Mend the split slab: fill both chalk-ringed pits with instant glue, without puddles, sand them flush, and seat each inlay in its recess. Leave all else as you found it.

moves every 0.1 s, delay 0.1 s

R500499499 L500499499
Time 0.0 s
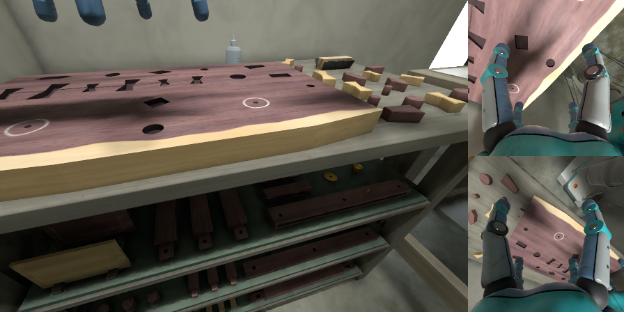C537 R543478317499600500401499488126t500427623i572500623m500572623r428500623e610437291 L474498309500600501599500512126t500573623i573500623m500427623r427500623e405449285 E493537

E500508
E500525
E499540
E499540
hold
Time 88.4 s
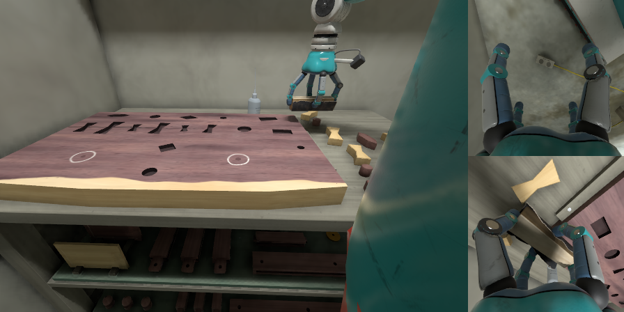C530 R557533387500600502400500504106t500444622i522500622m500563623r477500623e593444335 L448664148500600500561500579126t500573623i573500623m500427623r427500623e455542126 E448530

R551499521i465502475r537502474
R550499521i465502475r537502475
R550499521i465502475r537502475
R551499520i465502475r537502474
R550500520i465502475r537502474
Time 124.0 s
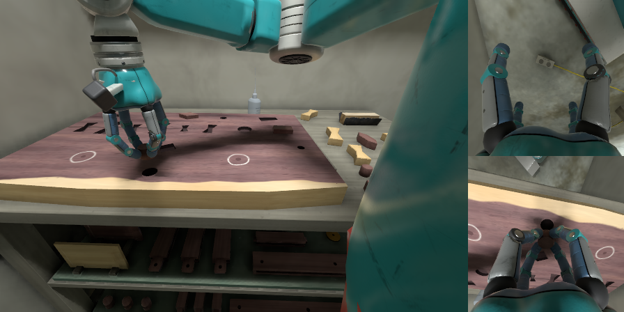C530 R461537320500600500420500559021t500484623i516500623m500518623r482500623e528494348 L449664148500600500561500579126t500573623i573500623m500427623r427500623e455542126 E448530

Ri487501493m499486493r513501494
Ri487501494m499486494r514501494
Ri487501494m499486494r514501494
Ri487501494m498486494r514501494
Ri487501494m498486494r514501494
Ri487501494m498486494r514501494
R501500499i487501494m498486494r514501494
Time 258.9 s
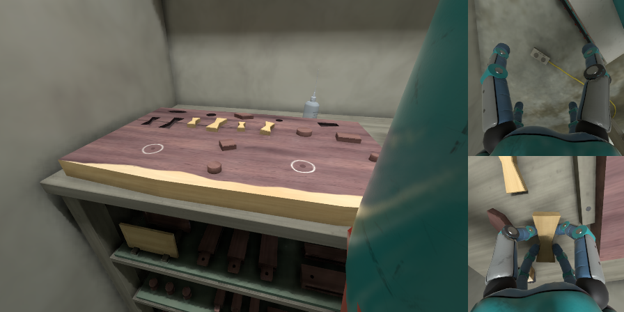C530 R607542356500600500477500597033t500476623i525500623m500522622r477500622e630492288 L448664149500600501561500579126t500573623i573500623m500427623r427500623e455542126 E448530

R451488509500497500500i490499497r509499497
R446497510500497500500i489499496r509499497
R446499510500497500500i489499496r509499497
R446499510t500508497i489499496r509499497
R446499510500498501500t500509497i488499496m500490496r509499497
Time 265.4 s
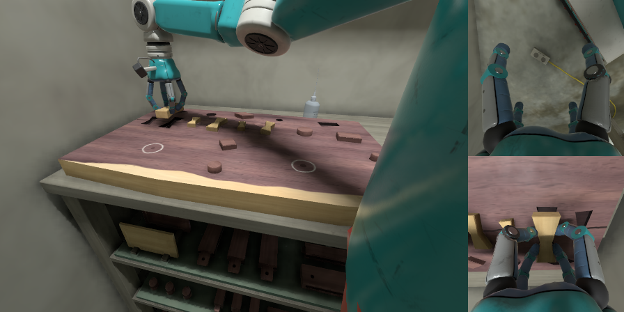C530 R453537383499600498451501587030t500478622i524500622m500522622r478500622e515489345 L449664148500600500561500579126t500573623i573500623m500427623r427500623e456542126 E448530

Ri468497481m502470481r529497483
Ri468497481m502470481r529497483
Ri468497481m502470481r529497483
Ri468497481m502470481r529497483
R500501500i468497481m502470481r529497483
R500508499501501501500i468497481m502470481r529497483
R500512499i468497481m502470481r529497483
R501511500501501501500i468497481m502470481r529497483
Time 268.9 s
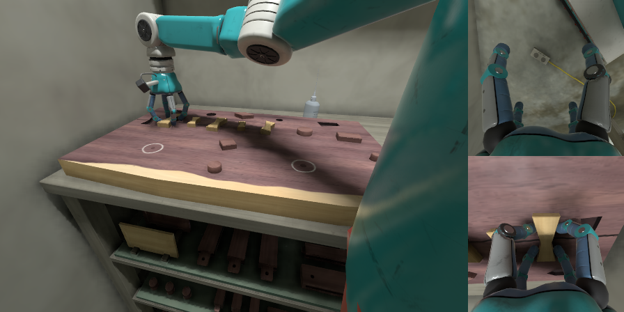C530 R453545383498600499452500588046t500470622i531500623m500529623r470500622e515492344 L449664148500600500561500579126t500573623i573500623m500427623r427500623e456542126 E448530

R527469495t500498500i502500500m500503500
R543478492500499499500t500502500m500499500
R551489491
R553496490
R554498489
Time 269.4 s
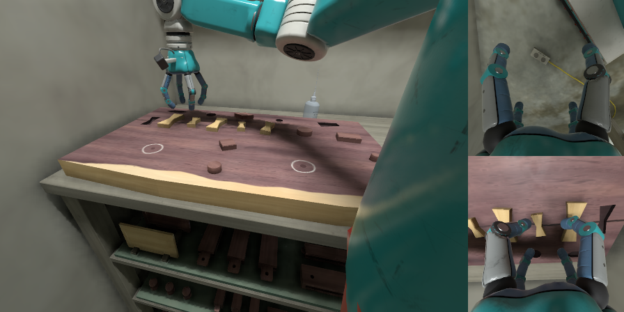C530 R469532380498600500451499587062t500462623i538500623m500538623r462500623e536492351 L449664148500600500561500579126t500573623i573500623m500427623r427500623e455542126 E448530

R554498489
R554499490499499500500
R554499490
R554499490
R553499490
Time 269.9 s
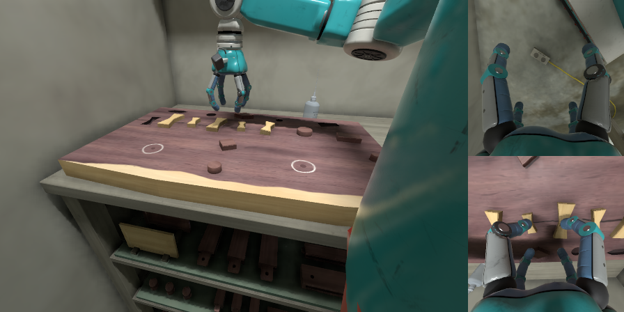C530 R499532374498600500450499587061t500463623i538500623m500537623r462500623e568491350 L449664148500600500561500579126t500573623i573500623m500427623r427500623e455542126 E448530

R553499490499499499500
R552499491e546464482
R546499492e540460481
R539499492e532478481
R539499491499499499500e532506477
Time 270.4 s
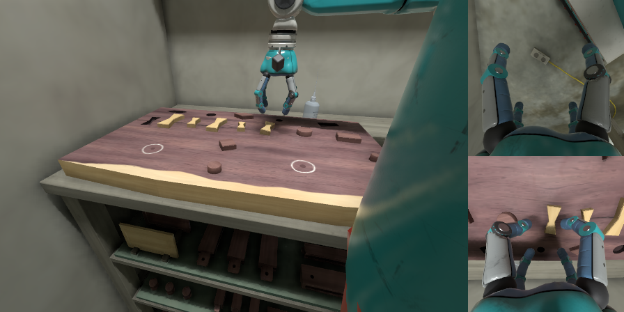C530 R527532370498600500450499586061t500463623i538500623m500537623r462500623e595475341 L448664149500600501561500579126t500573623i573500623m500427623r427500623e455542126 E448530

R546500491e536517471
R552499491e535518467
R553498490500500499500
R554498491
R554499491500499499500
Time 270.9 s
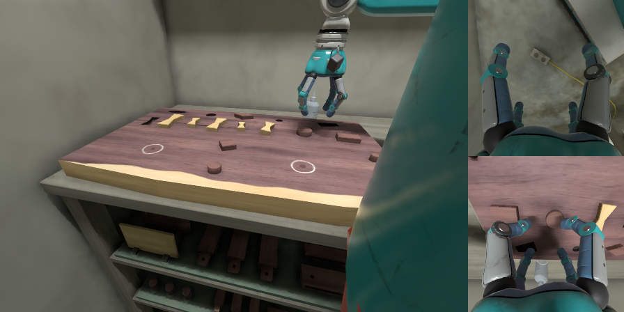C530 R553532365499600499449500586061t500463623i538500623m500537623r462500623e613482324 L448665149500600501561500579126t500573623i573500623m500427623r427500623e455542126 E448530

R554499490
R553499490
R553499490
R553499491500499499500
R553499491
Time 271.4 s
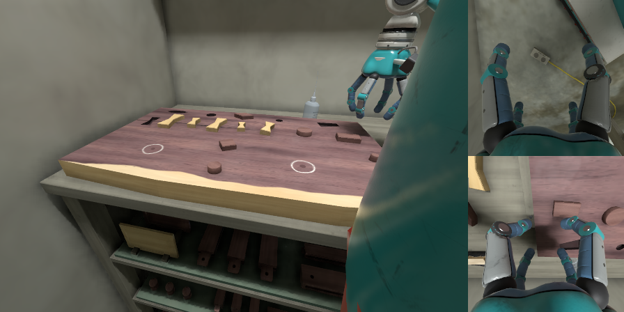C530 R583532360499600500448500585061t500463623i538500623m500537623r462500623e626487302 L448665149500600500561500579126t500573623i573500623m500427623r427500623e455542126 E448530

R553499490
R551499491
R545499492e504503479
R532499494499500499500e500511488
R515499497
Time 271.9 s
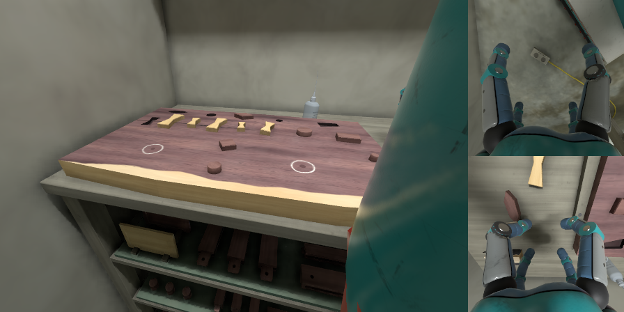C530 R611532355499600500447499585061t500463623i538500623m500537623r462500623e631487286 L448665149500600501561500579126t500573623i573500623m500427623r427500623e455542126 E448530

hold
hold
hold
hold
hold
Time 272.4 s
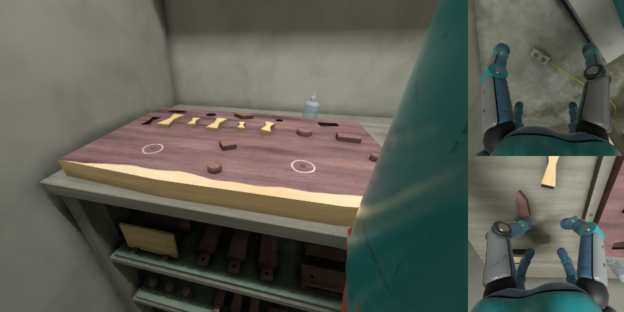C530 R615532354500600499447501585061t500463623i538500623m500537623r462500623e631489285 L448664148500600500561500579126t500573623i573500623m500427623r427500623e455542126 E448530

R499500501
hold
hold
hold
B500500503
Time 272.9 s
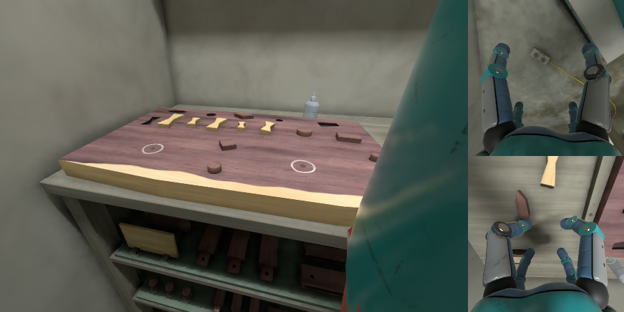C530 R615532354500600499447501585061t500463623i538500623m500537623r462500623e631489285 L448664148500600500561500579126t500573623i573500623m500427623r427500623e455542126 E448530

B500500513
B500500529
R498499501 B500500545
R498499501500499500500 L501499499 B500499557
B500499566
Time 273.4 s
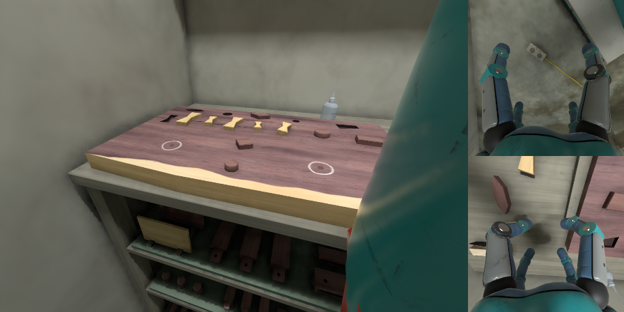C530 R614532354500600499447501585061t500463623i538500623m500537623r462500623e632490283 L448664148500600500561500579126t500573623i573500623m500427623r427500623e454542127 E448530

B499499572
R499499501 B499499573
B500499571
B500499563
R500498499 B500498551
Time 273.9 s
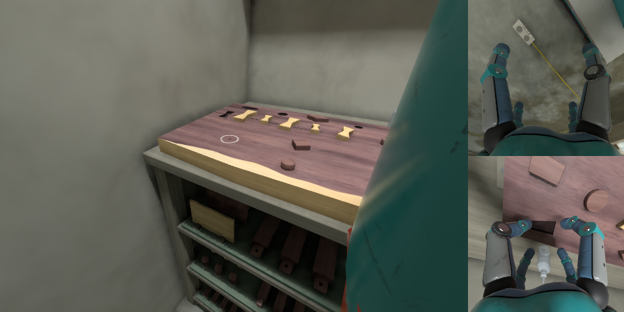C530 R614532355500600499446501584061t500463623i538500623m500537623r462500623e633490283 L449664148500600500561500579126t500573623i573500623m500427623r427500623e454542127 E448530

B500498538
R501499499 B500499522
B504498508
R502499499 L499499501 B514498501
B526498500
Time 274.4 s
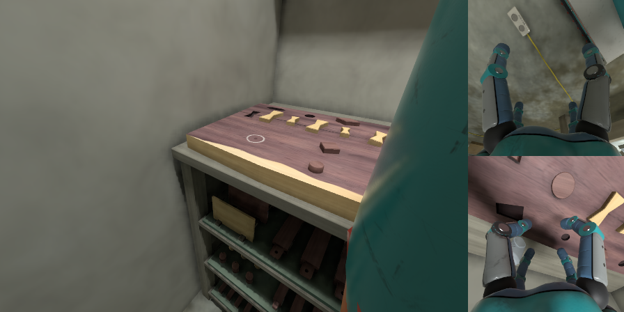C530 R614532354500600500446500584061t500463623i538500623m500537623r462500623e631490285 L448664149499600501561500579126t500573623i573500623m500427623r427500623e456542126 E448530

R497499502 B538499500
B548499501
B556499500
B560499500
B561499500
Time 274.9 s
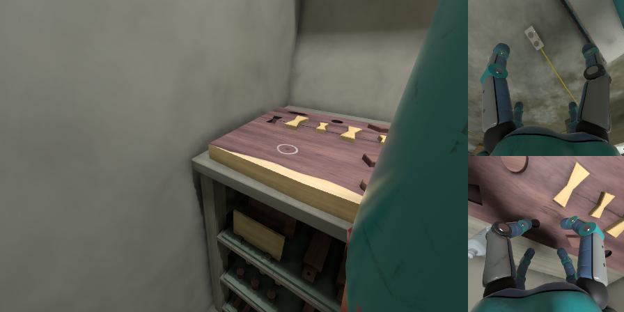C530 R615532354500600500446500584061t500463623i538500623m500537623r462500623e633490283 L448664149499600501561500579126t500573623i573500623m500427623r427500623e458542124 E448530

B559499500
B553500501
B545500502
B534500502
B521500502
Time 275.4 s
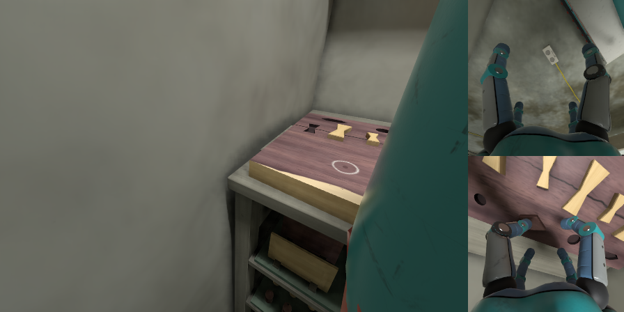C530 R615532354500600499446501584061t500463623i538500623m500537623r462500623e633489284 L449664148500600500561500579126t500573623i573500623m500427623r427500623e457542125 E448530

B508500501
B500500492
B497500477
R500499500500501500500 B494500458
R501499499 L499499501 B492500443
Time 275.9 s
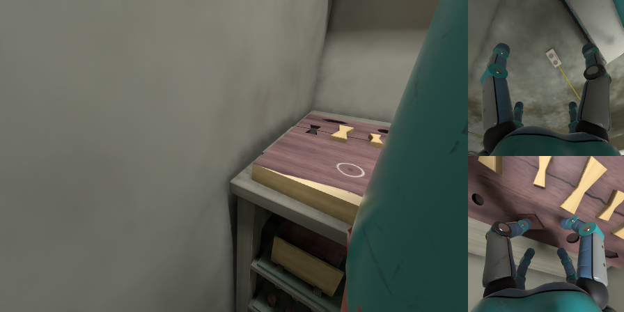C530 R615532354500600499447501585061t500463623i538500623m500537623r462500623e630489286 L449664148500600500561500579126t500573623i573500623m500427623r427500623e456542125 E448530

B491500432
R501499499 B490499426
B490500422
L500499500 B490500422
B490500425
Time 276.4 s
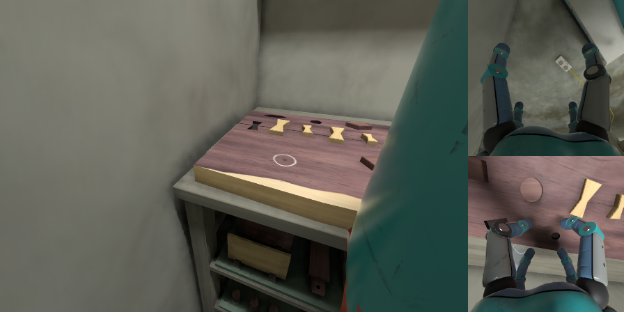C530 R615532354500600499447501585061t500463623i538500623m500537623r462500623e629489288 L448664149500600501561500579126t500573623i573500623m500427623r427500623e457542125 E448530

B491500433
B492501443
B494501457
R499499501 B496501474
hold
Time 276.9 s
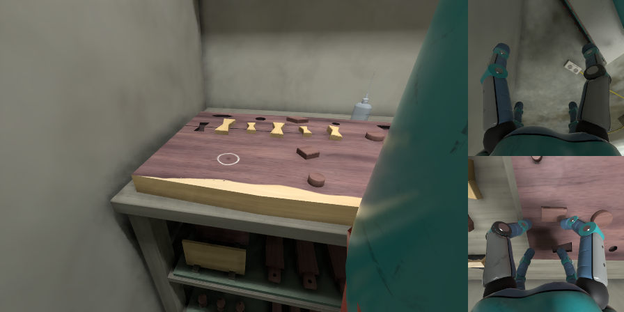C530 R615532354500600500447500585061t500463623i538500623m500537623r462500623e630490286 L448664149500600501561500579126t500573623i573500623m500427623r427500623e456542126 E448530

R498499501 L501499499
hold
hold
hold
R514499498500498500500 B500500500
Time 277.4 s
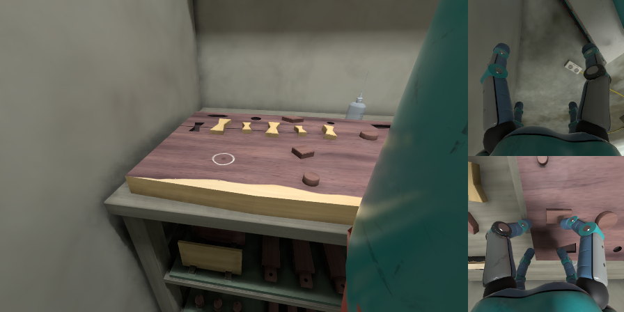C530 R615532354500600499447501585061t500463623i538500623m500537623r462500623e631490285 L449664148500600501561500579126t500573623i573500623m500427623r427500623e455542126 E448530

R528499496500497500500
R540499493500496500500
R548498492500494500500
R551498492500494500500e500504492
R551499492500495500500e499506496
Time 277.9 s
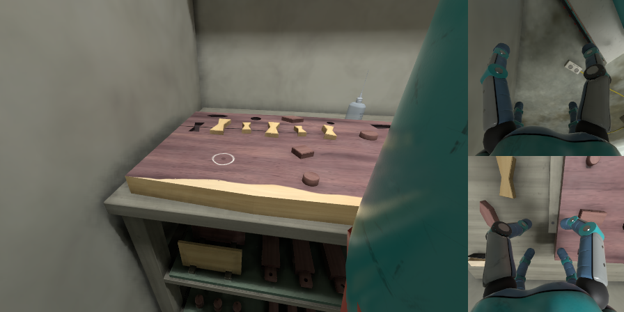C530 R634532351500600500441500580061t500463623i538500623m500537623r462500623e632487280 L449664148500600501561500579126t500573623i573500623m500427623r427500623e455542126 E448530

R550500492500495500500
R550500492500495499500
R546504493500495499500
R540511494500495499500e498507511
R527520496e495517509
